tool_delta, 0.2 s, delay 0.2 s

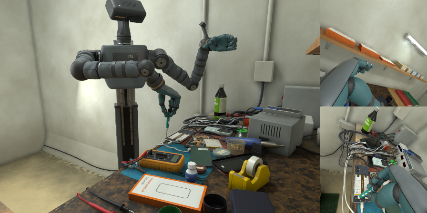R 32 218 843, 0 100 7, 87 -4 49, 2, tips 14 37 124, 25 55 126, 6 54 125, -10 42 60, -22 40 55. L 250 -69 923, -39 24 -89, -87 23 44, 96, tips 15 12 123, 21 -106 124, 4 -106 125, -13 -107 122, -28 -104 102. Camera 342, 0 22 98, 100 1 0

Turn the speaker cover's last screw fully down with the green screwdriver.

R500500496500500500498t500505499i499497499m500498499r500500500l500500499 L500500500500500500500
